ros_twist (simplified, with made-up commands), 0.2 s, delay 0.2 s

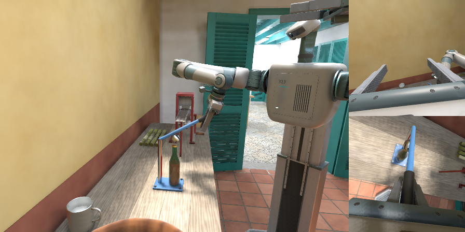R 420 -293 340, 11 -34 -94, -61 -77 20, 27. L 451 81 812, 60 -80 -8, -80 -60 1, 128. Camera 1174 420 640, -60 -76 -23, -79 62 2

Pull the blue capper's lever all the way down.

right_twist: {linear: {x: -0.020, y: 0.015, z: -0.096}, angular: {x: 0.05, y: 0.07, z: -0.11}}
right_gripper: {position: 0.024}
left_twist: {linear: {x: 0.000, y: -0.001, z: 0.000}, angular: {x: 0.00, y: 0.00, z: 0.00}}
left_gripper: {position: 0.128}
